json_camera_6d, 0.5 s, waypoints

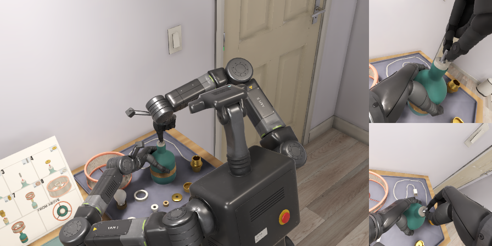R -85 52 1578, 3 81 58, 4 -59 81, 0, tips 15 37 124, 17 55 125, 6 45 63, -10 43 56, -22 42 51. L -75 148 1647, 83 35 44, 17 58 -80, 96, tips 16 9 122, 21 -106 123, 4 -99 126, -12 -100 122, -28 -99 105. Base. Camera 1910, -3 -81 -58
{"right": {"position": [-0.085, 0.052, 1.578], "rotation": [-0.998, 0.000, 0.055, 0.045, -0.585, 0.810], "gripper": 0.000, "thumb": [0.015, 0.037, 0.124], "index": [0.017, 0.055, 0.125], "middle": [0.006, 0.045, 0.063], "ring": [-0.010, 0.043, 0.056], "little": [-0.022, 0.042, 0.051]}, "left": {"position": [-0.075, 0.148, 1.647], "rotation": [0.534, -0.736, -0.416, 0.175, 0.578, -0.797], "gripper": 0.096, "thumb": [0.016, 0.009, 0.122], "index": [0.021, -0.106, 0.123], "middle": [0.004, -0.099, 0.126], "ring": [-0.012, -0.100, 0.122], "little": [-0.028, -0.099, 0.105]}, "base": [0.000, 0.000, 0.000]}

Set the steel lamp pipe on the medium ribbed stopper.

{"right": {"position": [-0.086, 0.054, 1.576], "rotation": [-0.733, -0.377, 0.566, 0.679, -0.450, 0.581], "gripper": 0.000, "thumb": [0.017, 0.047, 0.121], "index": [0.018, 0.046, 0.122], "middle": [0.006, 0.045, 0.063], "ring": [-0.010, 0.043, 0.056], "little": [-0.021, 0.041, 0.051]}, "left": {"position": [-0.075, 0.148, 1.647], "rotation": [0.535, -0.737, -0.413, 0.175, 0.575, -0.799], "gripper": 0.081, "thumb": [0.015, 0.007, 0.123], "index": [0.021, -0.102, 0.124], "middle": [0.004, -0.093, 0.125], "ring": [-0.012, -0.097, 0.123], "little": [-0.027, -0.099, 0.105]}, "base": [0.000, 0.000, 0.000]}
